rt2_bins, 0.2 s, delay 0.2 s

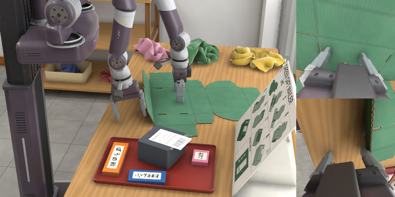R 277 -208 31, 18 1 -98, 98 3 19, 88. L 464 -11 15, 1 0 -100, 2 -100 0, 94. Base. Camera 325 -1778 896, 1 89 -45, 100 -1 0

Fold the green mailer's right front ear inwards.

0 146 136 128 128 130 128 15 128 128 128 128 128 128 0 128 128 128
